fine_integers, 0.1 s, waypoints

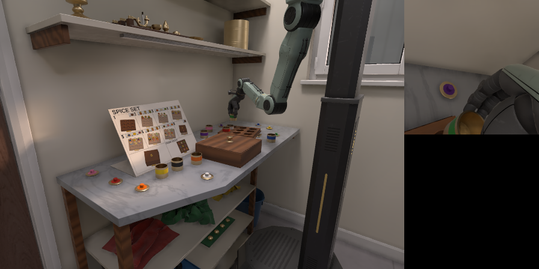R 576 -299 116, 0 0 -100, 80 -60 0, 44, tips 20 24 148, 31 87 150, 8 87 150, -13 52 68. Base. Camera -236 1053 402, 61 -74 -27, -77 -63 0
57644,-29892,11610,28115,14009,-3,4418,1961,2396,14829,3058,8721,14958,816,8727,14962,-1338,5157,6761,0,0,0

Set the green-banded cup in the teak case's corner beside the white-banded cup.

57642,-29896,10843,28127,14016,-4,3007,2033,3443,14651,2972,8144,14857,819,8176,14834,-1333,5077,6810,57,0,-5
